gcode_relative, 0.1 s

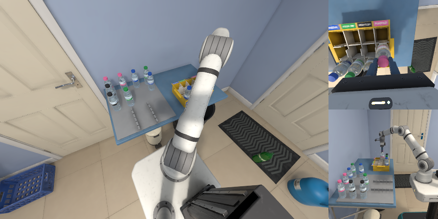R 458 -537 196, 1 -1 -100, -6 -100 1, 30. Base. Camera -12 112 692, 52 -30 -80, -50 -86 0

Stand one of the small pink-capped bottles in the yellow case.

G91 G1 X0.1 Y-0.1 Z-6.9 A0.0 B0.0 C0.0 S18.5
